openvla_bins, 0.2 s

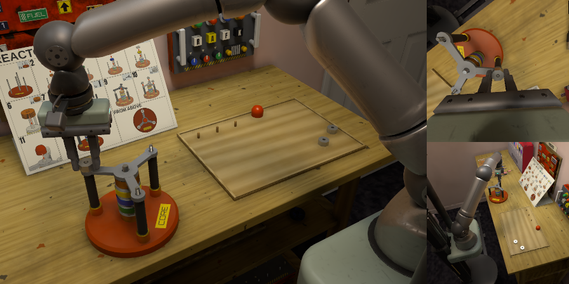R -233 37 755, -1 81 58, -99 6 -10, 25. Base. Camera 1479, 1 -82 -58

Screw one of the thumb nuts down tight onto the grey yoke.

128 128 128 128 142 138 1 128 128 128
